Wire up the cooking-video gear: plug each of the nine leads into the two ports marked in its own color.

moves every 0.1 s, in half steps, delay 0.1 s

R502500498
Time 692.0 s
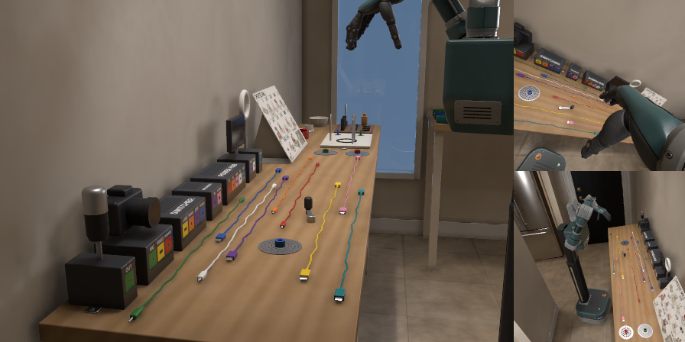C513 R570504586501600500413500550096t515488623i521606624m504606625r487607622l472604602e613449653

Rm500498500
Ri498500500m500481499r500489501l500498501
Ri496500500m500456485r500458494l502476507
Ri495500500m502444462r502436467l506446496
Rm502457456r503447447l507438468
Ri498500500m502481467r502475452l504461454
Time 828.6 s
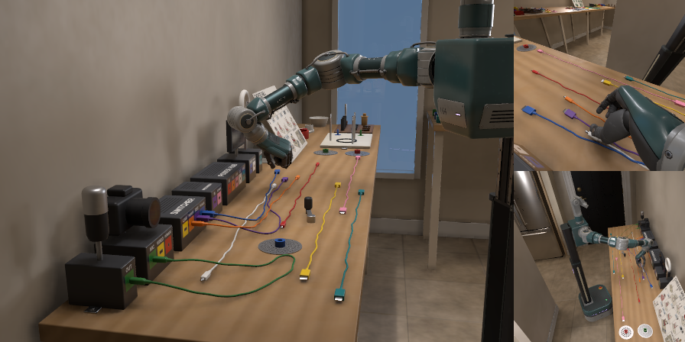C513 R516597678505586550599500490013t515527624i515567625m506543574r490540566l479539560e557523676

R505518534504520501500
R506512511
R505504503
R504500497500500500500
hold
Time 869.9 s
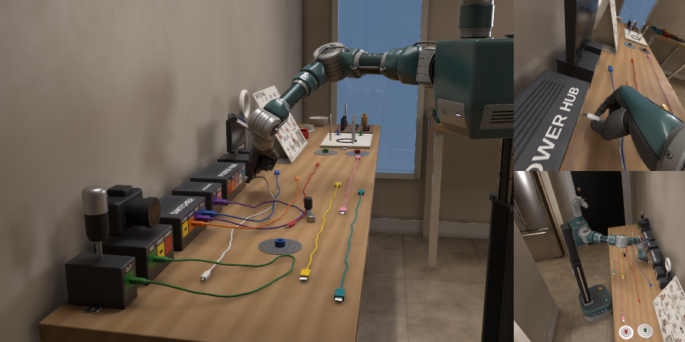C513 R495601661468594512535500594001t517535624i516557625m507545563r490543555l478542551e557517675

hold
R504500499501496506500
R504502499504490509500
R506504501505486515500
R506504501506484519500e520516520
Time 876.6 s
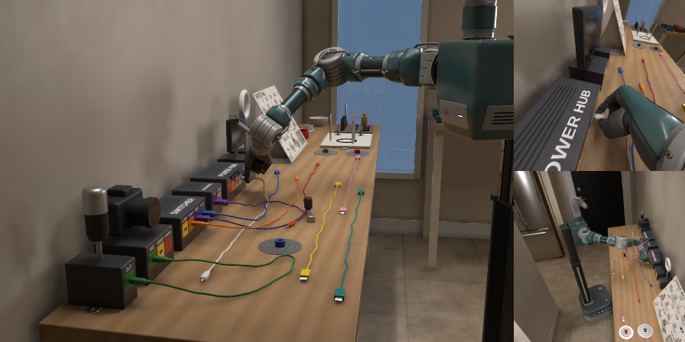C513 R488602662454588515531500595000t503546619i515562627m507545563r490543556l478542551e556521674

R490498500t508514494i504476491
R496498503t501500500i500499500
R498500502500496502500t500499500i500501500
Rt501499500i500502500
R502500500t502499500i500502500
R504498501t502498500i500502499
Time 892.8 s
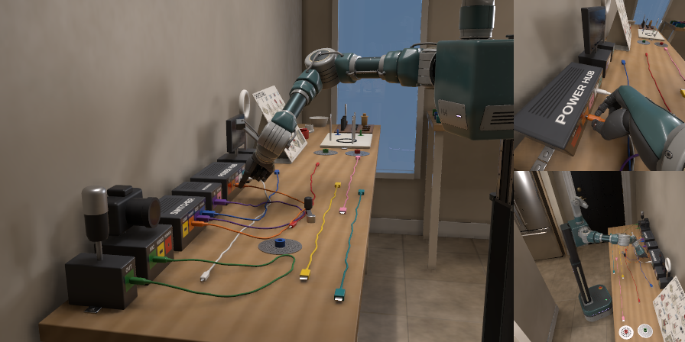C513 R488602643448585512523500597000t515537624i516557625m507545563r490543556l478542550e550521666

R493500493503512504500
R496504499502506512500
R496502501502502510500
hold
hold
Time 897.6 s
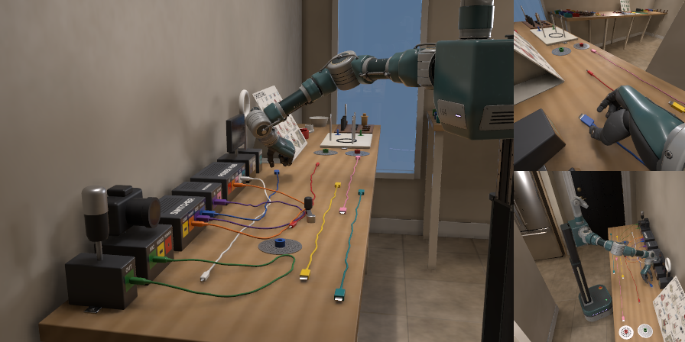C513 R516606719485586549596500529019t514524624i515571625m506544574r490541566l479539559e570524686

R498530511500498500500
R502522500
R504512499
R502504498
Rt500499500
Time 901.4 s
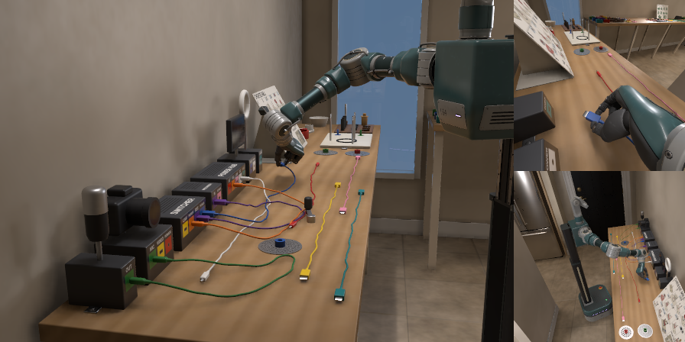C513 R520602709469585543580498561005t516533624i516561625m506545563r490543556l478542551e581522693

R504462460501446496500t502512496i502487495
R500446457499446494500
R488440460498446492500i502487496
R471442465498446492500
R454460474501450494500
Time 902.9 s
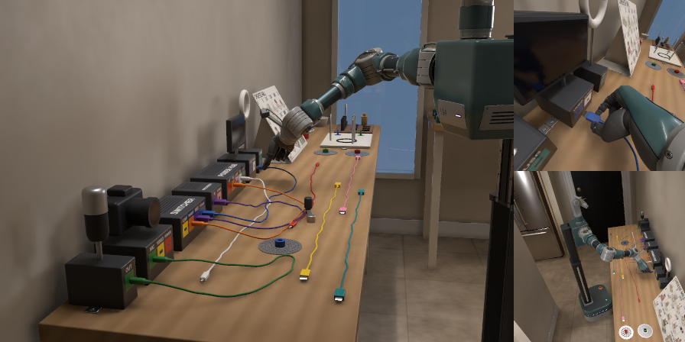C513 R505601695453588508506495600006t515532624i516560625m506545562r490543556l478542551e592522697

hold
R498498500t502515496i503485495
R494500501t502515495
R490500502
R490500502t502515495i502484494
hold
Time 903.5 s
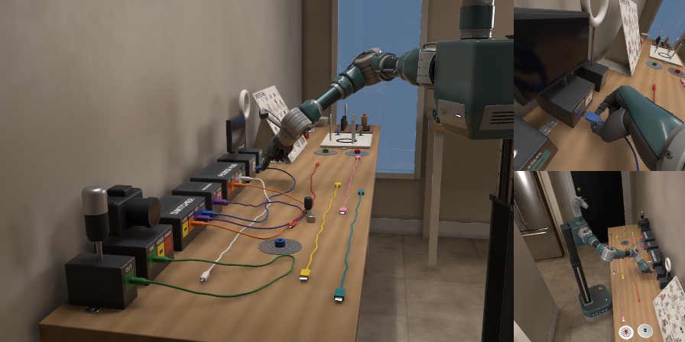C513 R504601695453588508506495600005t516533624i517561625m506545562r490543556l478542551e591522697

hold
hold
R500498500
R498498500
R494498501
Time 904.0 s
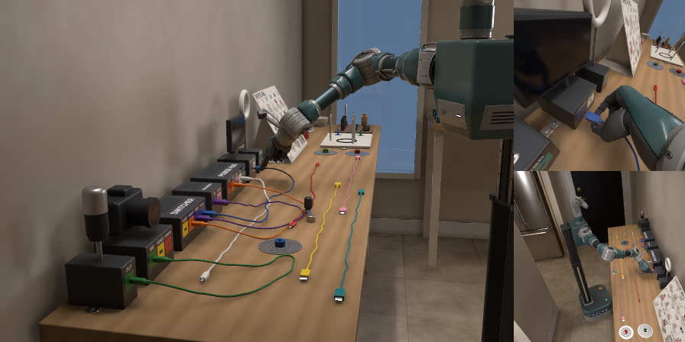C513 R503602696453588507506495600005t516533623i516561625m506545562r490543556l478542551e590522697

R492498502
R494498501
R496498501
R496496499t504517494i502482493
R495496495t505520493i503479492
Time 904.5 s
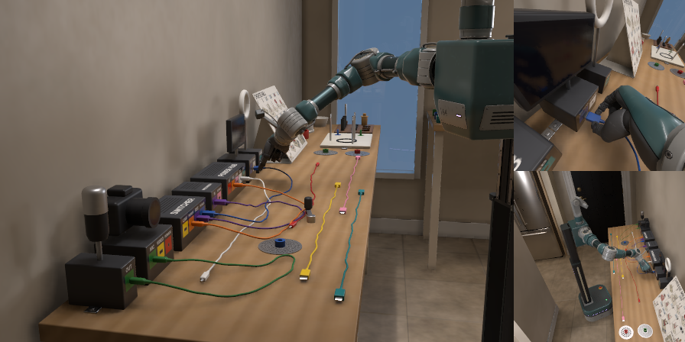C513 R501602697453588508506495600005t514533623i516561625m506545562r490543556l478542551e589522696

R495498495t506524491i504475489
Rt506527489i505472487
Rt506530486i505469484
Rt507533484i506466482
hold
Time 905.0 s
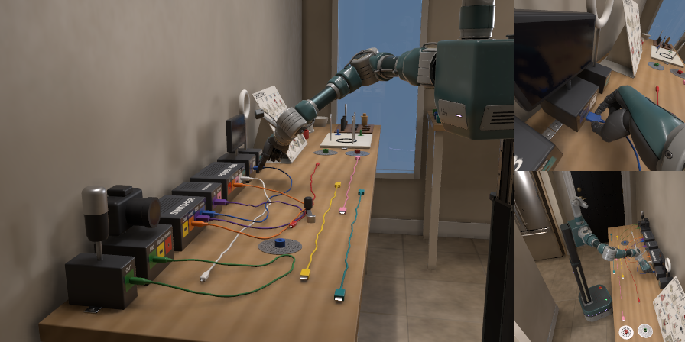C513 R501601697453588508506495600004t515534623i517561625m506545562r490543556l478542551e588522696

R495498495500502500500
R490498490500508500500
R486498491500510502500
R487500498500508502500
R488500500
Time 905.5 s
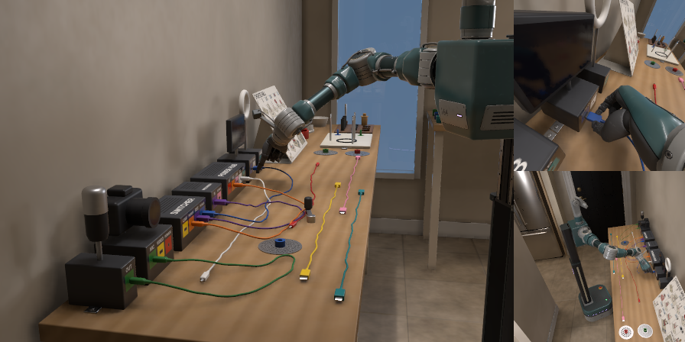C513 R500601696454588510512494599004t514534623i515561625m506545562r490543556l478542551e586522695

R487500498
R487500496
hold
R487500496
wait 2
R488500492
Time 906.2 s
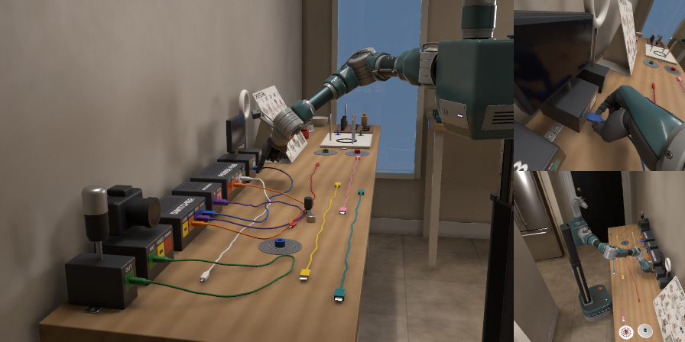C513 R500601696454588511513495599004t513535623i515561625m506545562r490543556l478542551e585522695

R490500490500496502500
R489500494500498502500
R488500500
R485500499
R485500495t509532485
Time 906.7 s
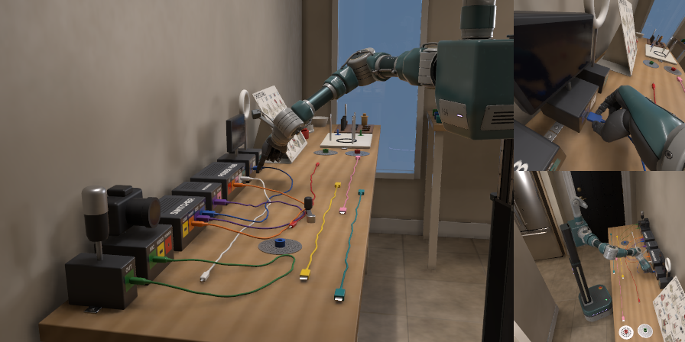C513 R500601696454588511513494599004t513535623i515561625m506545562r490543556l478542551e585522695

hold
hold
R488500492500502500500
R492500489500506502500
R492502491502500508500
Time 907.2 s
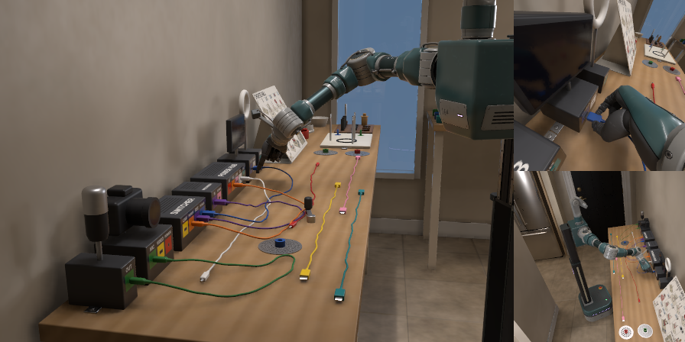C513 R500601696455588512514494599004t514535623i515561625m506545562r490543556l478542551e584522694

R491504496502490510500
R490502500501484504500
R486498501499486494500
R483494497496498491500
R480494494496508491500e469490488
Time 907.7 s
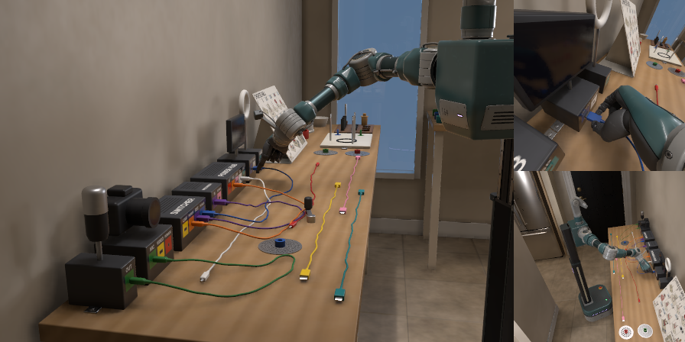C513 R500601696454588509508494599004t515534623i515561625m506545562r490543556l478542551e586522695

R482498491500510498500
R482500493501506506500
R485504495502502508500
hold
Rt509532485
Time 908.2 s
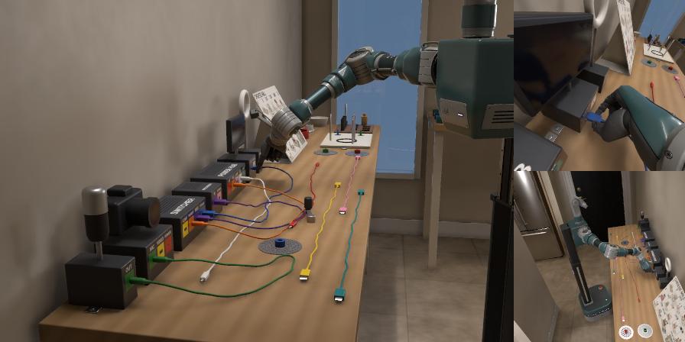C513 R500601696455589512515495599004t514535623i515561625m506545562r490543556l478542551e583521694

hold
hold
R486502493500494502500
R488502492500492502500
R487502496
R486502501500498502500
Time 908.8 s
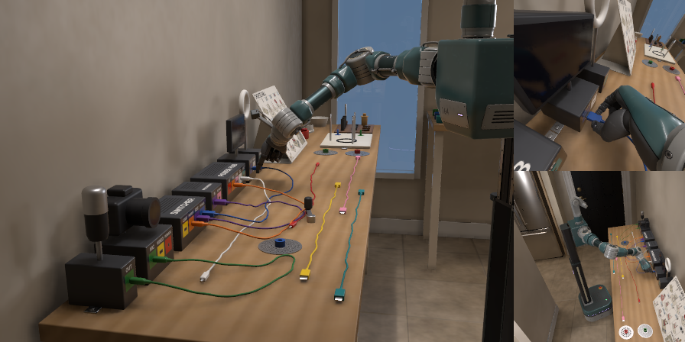C513 R500601696455588511513494599004t515535623i515561625m506545562r490543556l478542551e584521694

R484502499
R483500495
R483500495
Rt504532484i507465481
hold
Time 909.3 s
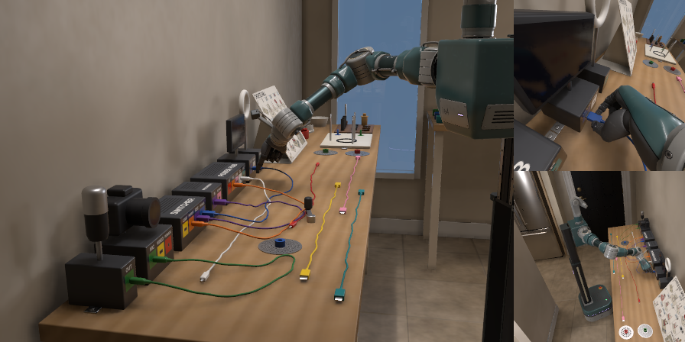C513 R500602696455588511513494599004t515535623i515561625m506545562r490543556l478542551e583521694

hold
hold
Rt508531485
hold
Rt509533484i508463480
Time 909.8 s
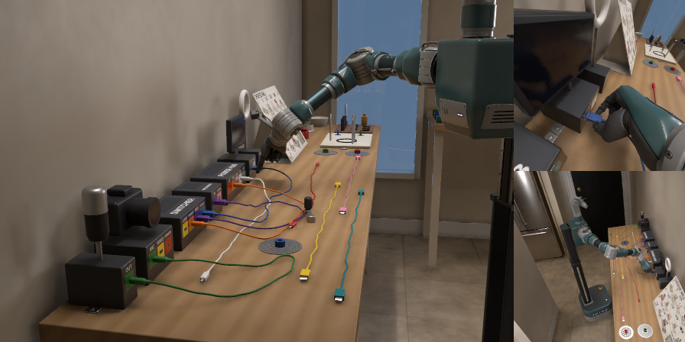C513 R500602696455588511514494599003t512535623i515561625m506545562r490543556l478542551e583521694

R484500489500502502500t509533483i508463479
R481500487500506502500
R479500488500508502500
R480500492498506502500t507533483
hold
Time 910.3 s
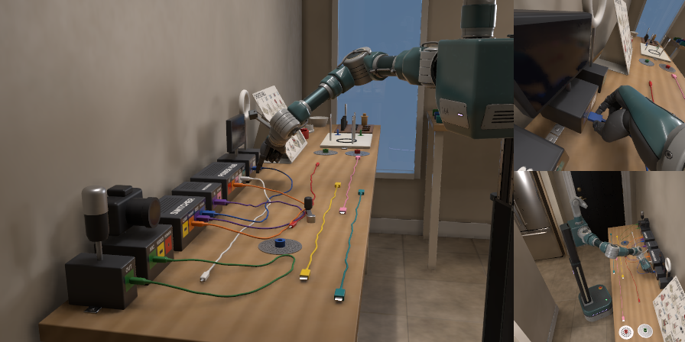C513 R499602696455588514519494598003t512536622i515562625m506545562r490543556l478542551e581521693

hold
R482502491
hold
Rt508529486i507464482
R487500494t504513495i503482494
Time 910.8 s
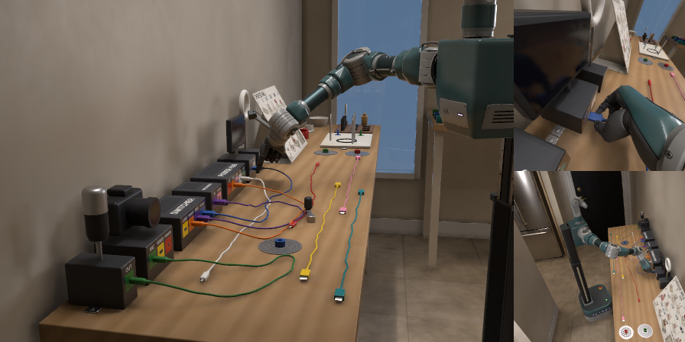C513 R499602696455588514520494598002t510537622i515563626m506545562r490543556l478542551e580521693

R494498499t500499500i500499500
R496498499t500499500i500501500
R497498496t501498500i500501500
Rt501498500i500501499
R505498497t501497500i500502499
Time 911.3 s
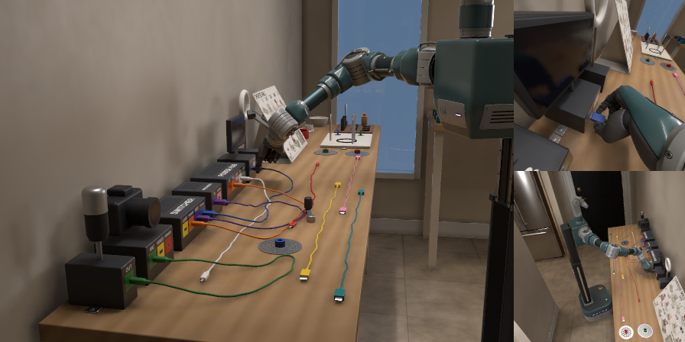C513 R498602695455588513519495598006t510535622i515566626m506545562r490543556l478542551e581521693

Rt500497500
hold
R504494499t501497501i500499500m500499504r500500503l501498502
R502490500t503496502m500498507r500499504l501497503
R502484500t504496502m500499508r500498507l501498505
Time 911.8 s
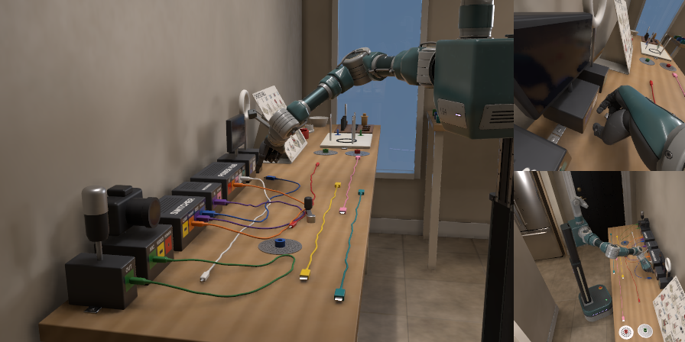C513 R499601696454588513519495598010t511531622i515567625m506544564r490543557l478541552e582521693

R504480497m500500506
R511484496501506504500m500500505r500501504l500500502
R523492491498514511500m500500502r500500502l500500502
R531500490497520515500t501500500m500500502r500500502
R533504489497522517500m500500502r500499502
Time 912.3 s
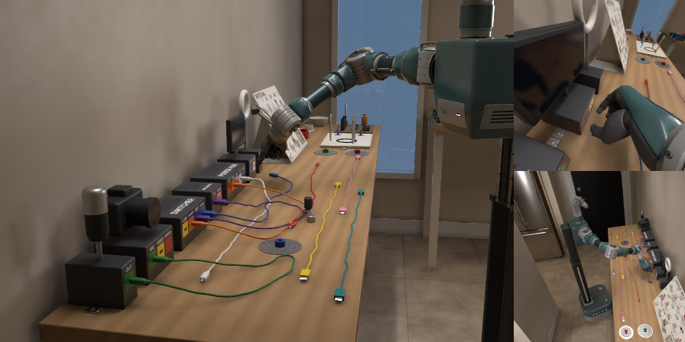C513 R501598695451586515525497597013t514527624i515567625m507543572r490541564l478539557e584521694

R523510493498516513500l500500502
R511520496
R504518497
Rl501500501
hold
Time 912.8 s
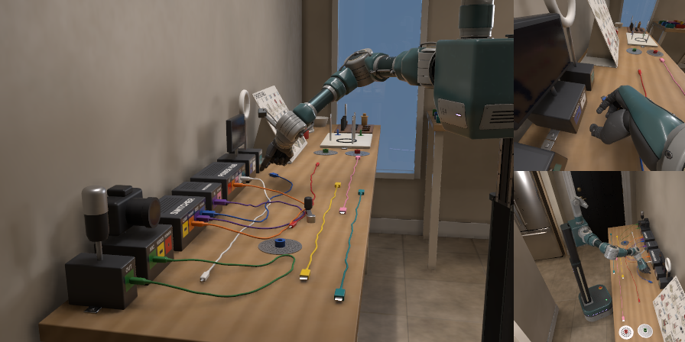C513 R504602694447583519534500594013t515527624i515567625m507543574r490541566l478539559e584522694

hold
R514490497500506500500
R524482499500512498500t501505499i501495499m500501499r500500499l500500499
R539474502498522498500t500500501i500499500m499501500r500499500l500500501
R547470509498532498500t501505499i501495499m500500499l500500499
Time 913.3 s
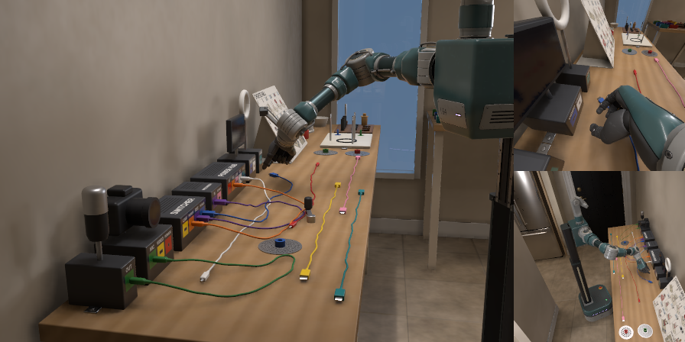C513 R507600695449583522539500592010t515529624i515565625m507543574r490541565l479539559e585522695

R547476521497544496500t500498501i500502501m500500501r500500501l500500501
R538488529497554496500
R525508534497554496500
R514522532497550496500e458502482
R509528523499538496500
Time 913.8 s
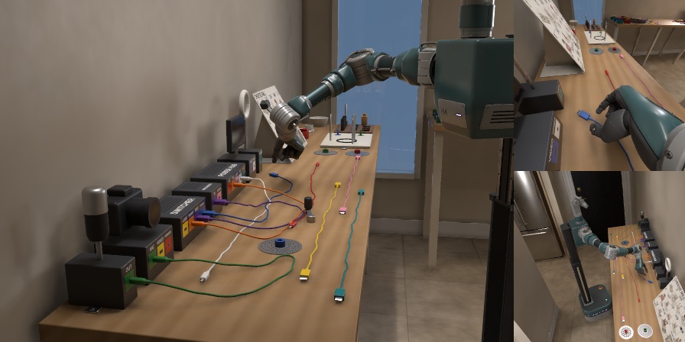C513 R517597702463585537572500570012t515528625i516566626m507544574r490540566l479539560e584522694

R504522511500524498500
R505514503500510500500
hold
hold
R504498497500500500500
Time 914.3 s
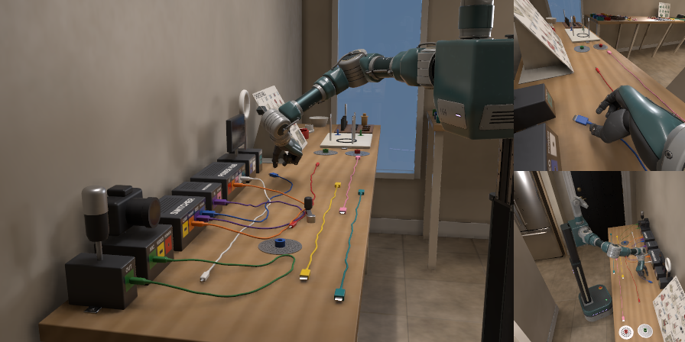C513 R518602705470586542582500558012t515528625i516566626m507544574r490540566l479539560e579523692

hold
R499502504
R493508514
R486518521500498500500
R481528528
R483534526
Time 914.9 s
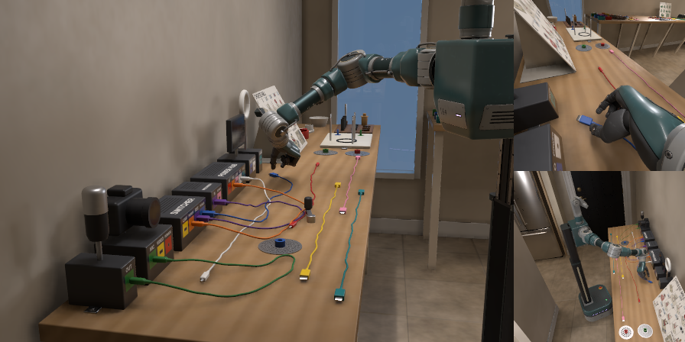C513 R516605708470586542581500558012t515528625i516566626m507544574r490540566l479539560e577523691

R491532514
R498524502
R502516500
R504510499
hold
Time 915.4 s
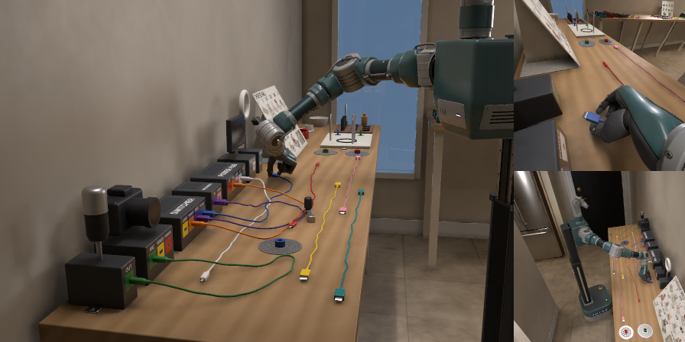C513 R513611711470586542581500558012t515528625i516566626m507544574r490540566l479539560e574526689

hold
Ri499500500
Rt499499500
Rt499504500i500497500
Rt499506500i500494500
hold
Rt499506500i500493500
R502500498t499503499i500497499
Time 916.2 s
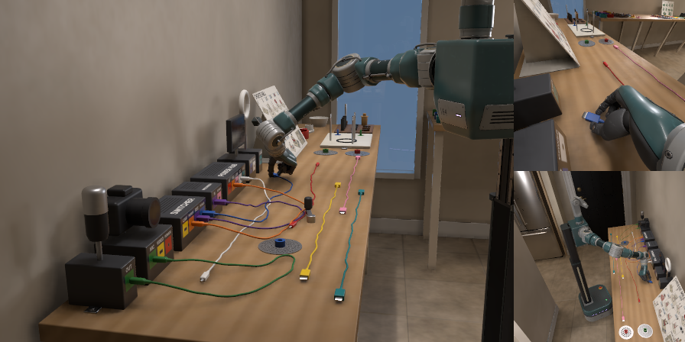C513 R514611711470586542581500558007t516532625i515562626m507544574r490540566l479539560e574526689

Rt500508497i501492497m500500499r500500499l500500499
Rt500513495i502487495m500500497r500500497l501500497
Rt501516495i503485495
Rm500500497r500500497
Rm500500497r500500497l501500497
Rt500510497i501490497m500500497
